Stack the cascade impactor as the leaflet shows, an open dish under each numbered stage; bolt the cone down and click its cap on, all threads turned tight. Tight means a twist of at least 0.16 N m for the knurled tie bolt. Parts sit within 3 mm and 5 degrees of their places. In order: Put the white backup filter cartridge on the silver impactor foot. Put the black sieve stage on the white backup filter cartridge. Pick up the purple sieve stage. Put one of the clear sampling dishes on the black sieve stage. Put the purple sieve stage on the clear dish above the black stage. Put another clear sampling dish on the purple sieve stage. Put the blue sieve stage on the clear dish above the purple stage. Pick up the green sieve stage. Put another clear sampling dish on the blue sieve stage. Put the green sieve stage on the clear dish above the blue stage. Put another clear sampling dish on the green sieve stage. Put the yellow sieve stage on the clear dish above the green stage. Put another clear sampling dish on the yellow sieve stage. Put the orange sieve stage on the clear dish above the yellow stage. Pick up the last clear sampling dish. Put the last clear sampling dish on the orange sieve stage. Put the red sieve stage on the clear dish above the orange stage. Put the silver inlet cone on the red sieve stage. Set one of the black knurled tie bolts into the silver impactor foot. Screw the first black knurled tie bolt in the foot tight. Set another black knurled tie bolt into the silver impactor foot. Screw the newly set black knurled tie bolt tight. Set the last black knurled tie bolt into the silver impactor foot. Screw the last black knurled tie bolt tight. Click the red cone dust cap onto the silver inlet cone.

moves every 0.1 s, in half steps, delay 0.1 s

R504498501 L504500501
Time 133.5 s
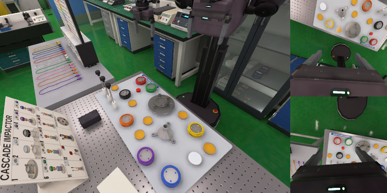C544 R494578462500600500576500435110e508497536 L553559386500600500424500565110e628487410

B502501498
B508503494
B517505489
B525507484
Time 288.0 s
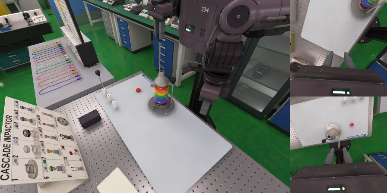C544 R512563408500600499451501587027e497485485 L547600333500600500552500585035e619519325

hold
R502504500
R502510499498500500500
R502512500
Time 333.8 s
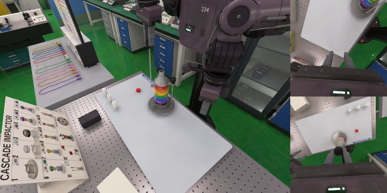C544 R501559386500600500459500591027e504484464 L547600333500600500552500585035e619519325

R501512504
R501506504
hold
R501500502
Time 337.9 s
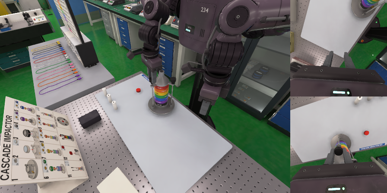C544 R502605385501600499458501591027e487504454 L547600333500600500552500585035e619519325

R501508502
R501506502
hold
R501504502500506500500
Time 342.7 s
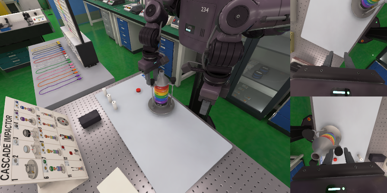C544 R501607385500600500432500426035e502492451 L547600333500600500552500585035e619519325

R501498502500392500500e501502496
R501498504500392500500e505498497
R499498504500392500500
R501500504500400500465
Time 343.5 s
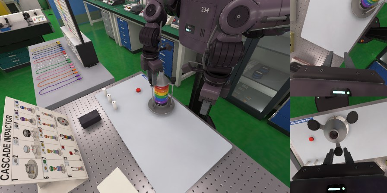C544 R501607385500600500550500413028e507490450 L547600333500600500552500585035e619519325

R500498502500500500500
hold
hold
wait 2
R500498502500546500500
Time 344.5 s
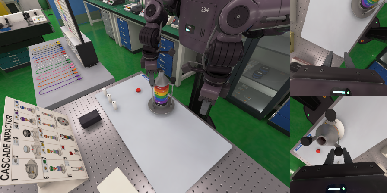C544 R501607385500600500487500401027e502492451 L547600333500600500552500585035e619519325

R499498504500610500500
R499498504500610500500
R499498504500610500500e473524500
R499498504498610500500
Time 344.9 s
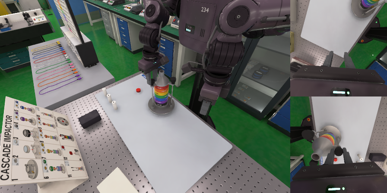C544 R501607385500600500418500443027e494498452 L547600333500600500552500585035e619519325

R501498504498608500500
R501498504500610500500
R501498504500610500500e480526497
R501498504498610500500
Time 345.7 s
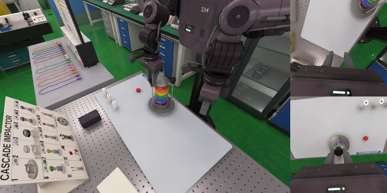C544 R501607385499600500451500587027e483510453 L547600333500600500552500585035e619519325

R501498502498610500500
R501498502498610500500e492514498
R501498502498610500500e498504500
R501498502498610500500e502500499
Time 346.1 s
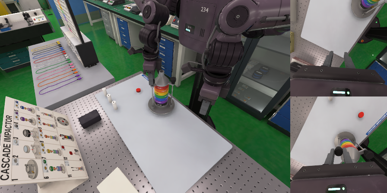C544 R501607385499600500532500595027e481514453 L547600333500600500552500585035e619519325

R501498502498610500500e500502498
R501498502498610500500e500500498
R501498502498610500500e498502500
R501498502498610500500e500502498
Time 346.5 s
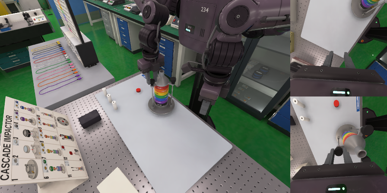C544 R501607385500600500592500540027e481514453 L547600333500600500552500585035e619519325

R501498502498610500500e500502500
R500498502498610500500
R500498502498604500510
R500498502500572500508
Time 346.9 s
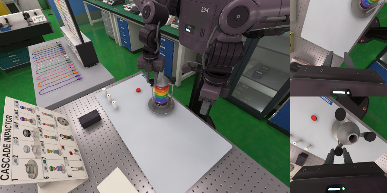C544 R501607385500600500591500459027e480515454 L547600333500600500552500585035e619519325

R500498502500536500500e499504496
hold
hold
hold
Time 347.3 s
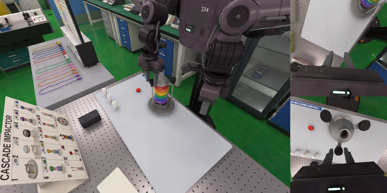C544 R501607385500600500578500438035e479517453 L547600333500600500552500585035e619519325

hold
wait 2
R501500502500454502500
R501500502500408502500
R501498504500392500500e515474499
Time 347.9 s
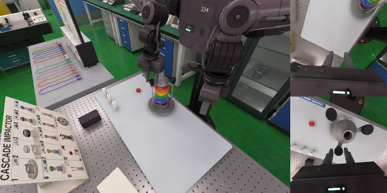C544 R501607385500600500591500459035e479517453 L547600333500600500552500585035e619519325

R501498504500392500500
R501498504500390500500e519472498
R501498502500390500500
R500498502500390500500
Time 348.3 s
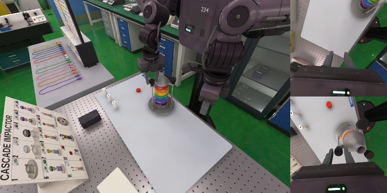C544 R501607385500600500592500539035e483511453 L547600333500600500552500585035e619519325

R499500504500390500500e521474497
R501500502500390500500
R501498502500392500500
R501496502500392500500e524472495
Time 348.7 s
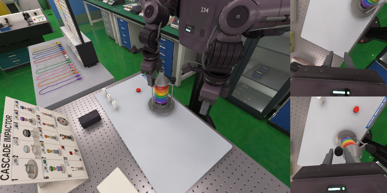C544 R501607385500600500533500594035e487505453 L547600333500600500552500585035e619519325

R501498504498390500500
R501500504498390500500
R499500504500392502500e532476493
R500498502500392502500
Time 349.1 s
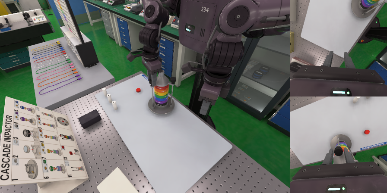C544 R501607385500600500452500588035e492499453 L547600333500600500552500585035e619519325

R501498502500390500500
R501498502500390500500e533478492
R499498504500392500500
R501498504500390500500e516492494
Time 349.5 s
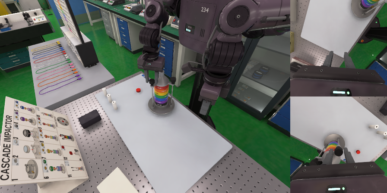C544 R501607385500600500403500524035e500494451 L547600333500600500552500585035e619519325

R501498502500390500500e499502498
R500500502500390500500e495506497
R500500502500392500500e503500497
R501498504500390500500e503500497
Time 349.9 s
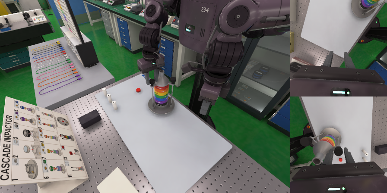C544 R501607385500600500417500444035e502493451 L547600333500600500552500585035e619519325

R501498504500390500500e499502498
R501498502500390500500e501502496
R500498502500390500500e503502495
R500498502500392500500
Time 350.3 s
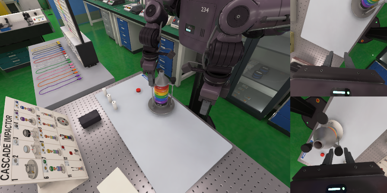C544 R501607385500600500485500401035e502492451 L547600333500600500552500585035e619519325

R501500504500398500465
R501500504500428500500
R501498502500464500500
R500498502500488500500
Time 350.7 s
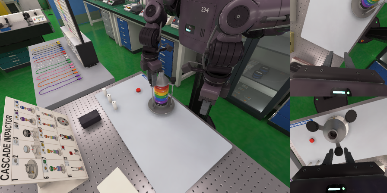C544 R501607385500600500547500412028e507490450 L547600333500600500552500585035e619519325

hold
hold
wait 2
R499498504500546500500
R499498504500592500500
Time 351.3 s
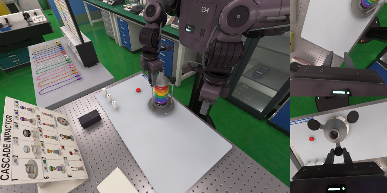C544 R501607385500600500549500413027e507490450 L547600333500600500552500585035e619519325

R499498504498608500500
R499498504498610500500
R499498504500610500500
R500498502500610500500
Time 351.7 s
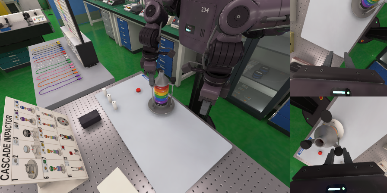C544 R501607385500600500476500403027e499494452 L547600333500600500552500585035e619519325

R500498502498610500500
R500498502498610500500
R499498504500610500500e476524498
R499498504500610500500
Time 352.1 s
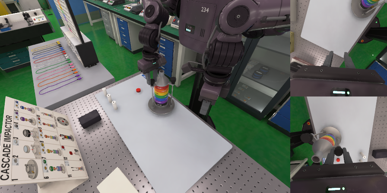C544 R501607385500600500412500452027e492500453 L547600333500600500552500585035e619519325

R499498504500610500500
R499498504500610500500
R499498504500610500500
R500498502500610500500e484526498
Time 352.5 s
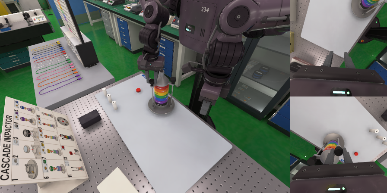C544 R501607385500600500406500533027e486506453 L547600333500600500552500585035e619519325

R500498502500610500500
R499498504498610500500
R499498504498610500500e484526498
R499498504500610500500
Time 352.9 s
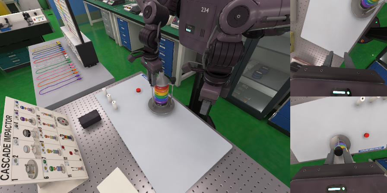C544 R501607385500600500462500592027e482512454 L547600333500600500552500585035e619519325

R499498504500610500500e495512495
R499498504500610500500e501504496
R499498504500610500500e503498497
R499498504500610500500e501502496
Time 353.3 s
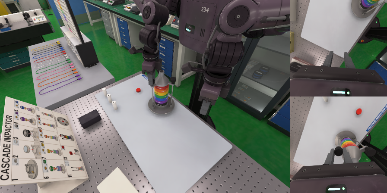C544 R501607385500600500543500590027e480515454 L547600333500600500552500585035e619519325

R499498504500610500500e503498497
R499498504498608500500e503500497
R499498504500608500500e503498497
R499498504500610500500e501500496
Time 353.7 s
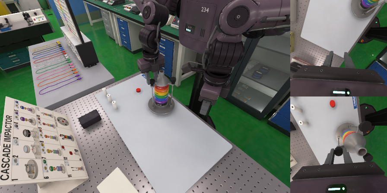C544 R501607385500600500596500529027e480515454 L547600333500600500552500585035e619519325

R499498504500610500500
R499498504500604500510
R499498504500572500508e497512497
R499498504500536500500
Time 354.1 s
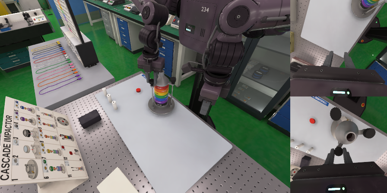C544 R501607385500600500587500450027e479517454 L547600333500600500552500585035e619519325

hold
hold
hold
R504500501500500500500
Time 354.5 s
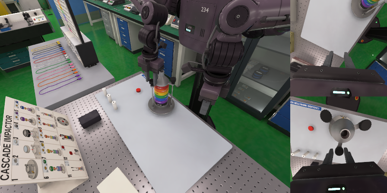C544 R501607385500600500578500437035e479518454 L547600333500600500552500585035e619519325

hold
hold
hold
R501498504
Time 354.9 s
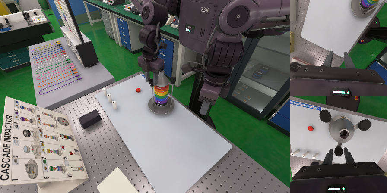C544 R501607385500600500577500437035e479518453 L547600333500600500552500585035e619519325

hold
R501498504498492500500
R501498502498454501500
R501500502500412502500
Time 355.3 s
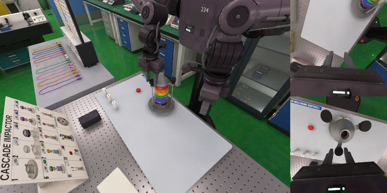C544 R501607385500600499582500443035e479517454 L547600333500600500552500585035e619519325

R501500502502394500500e516476494
R501498502500390500500
R499496504500390500500
R499498504500390500500e519472496
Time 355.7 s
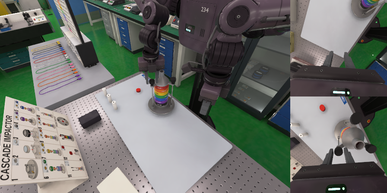C544 R501607385500600500598500518035e481513453 L547600333500600500552500585035e619519325

R501500504500390500500
R501498502500390502500
R501498502500390502500e524474495
R501498502500390500500
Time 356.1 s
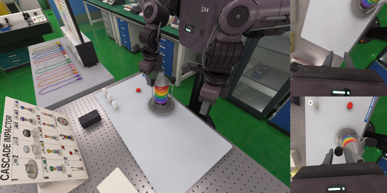C544 R501607385499600500553501585035e485507453 L547600333500600500552500585035e619519325

R501498504500390500500e526474496
R499498504500390500500
R499500504500390500500
R501500502500392500500e529474493
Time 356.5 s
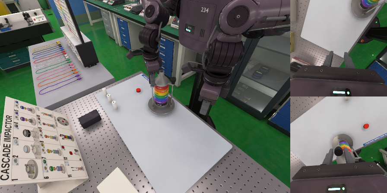C544 R501607385500600500472500596035e491501453 L547600333500600500552500585035e619519325

R501498502500390500500
R501498502500390500500
R501498504500390500500
R499498504498390500500
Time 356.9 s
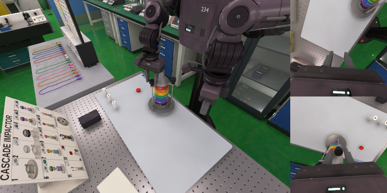C544 R501607385500600500410500544035e497495451 L547600333500600500552500585035e619519325

R499498504498390500500e520490495
R501498502500390500500e512496495
R501498502500390500500e506500493
R500500502500392502500e501502496
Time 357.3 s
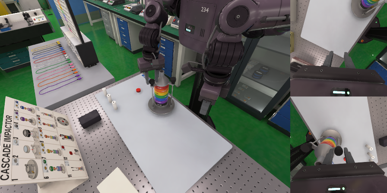C544 R501607385500600500407500463035e502492451 L547600333500600500552500585035e619519325

R499500504500390502500e497504497
R501498502500390500500e497506497
R501498502500390500500e499502496
R501498502500390500500e501502494
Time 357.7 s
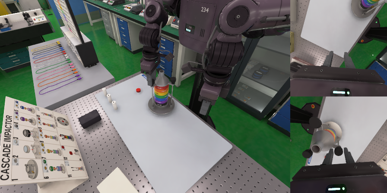C544 R501607385500600500465499406035e502492451 L547600333500600500552500585035e619519325

R499498504500390500500
R499500504500398500465
R501498502500428502500
R501498502500464500500
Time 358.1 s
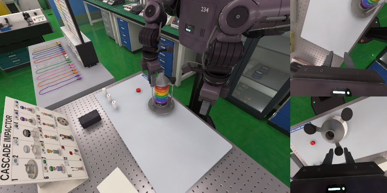C544 R501607385500600499541500409035e505491450 L547600333500600500552500585035e619519325

R501500504500488500500
hold
R499500504500500500500
hold
hold
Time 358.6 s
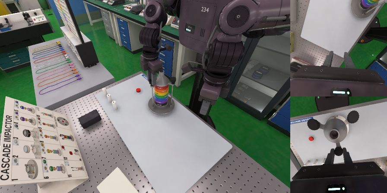C544 R501607385500600499550500413027e507490450 L547600333500600500552500585035e619519325

hold
R501500504500546500500
R501500504500592500500
R501500504500608500500
R501500504500610500500
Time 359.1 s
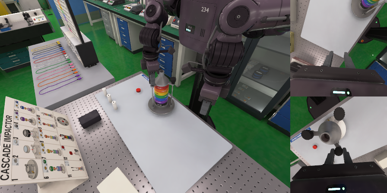C544 R501607385499600500508500400027e503492451 L547600333500600500552500585035e619519325

R501500504498610500500
R499500504498610500500
R499500504498610500500
R499500504498610500500
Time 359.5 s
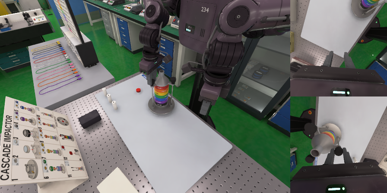C544 R501607385499600500431500427027e495497452 L547600333500600500552500585035e619519325

R500500502498610500500e475526500
R500500502498610500500
R500500502498610500500
R499500504500610500500
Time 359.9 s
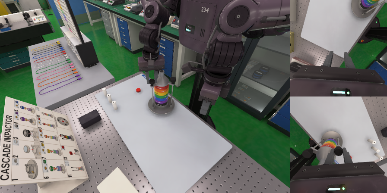C544 R501607385500600500400500502027e489502453 L547600333500600500552500585035e619519325

R499500504500610500500
R499500504498610500500e482526498
R499500504498610500500
R499500504500610500500
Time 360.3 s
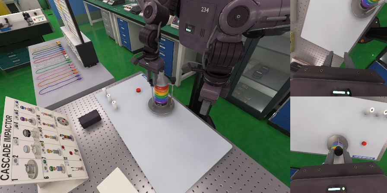C544 R501607385500600500435500576027e484509454 L547600333500600500552500585035e619519325

R499500504500610500500
R499500504498608500500e488524497
R499500504498610500500e499506498
R499500504498610500500e499504498
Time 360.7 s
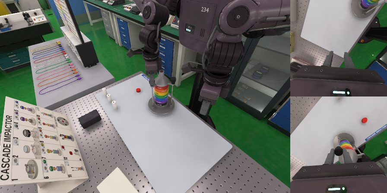C544 R501607385500600500512500599027e480514453 L547600333500600500552500585035e619519325

R499500504498610500500e503500497
R499500504498610500500e500504498
R499500504500610500500e503500497
R499500504500610500500e499504496
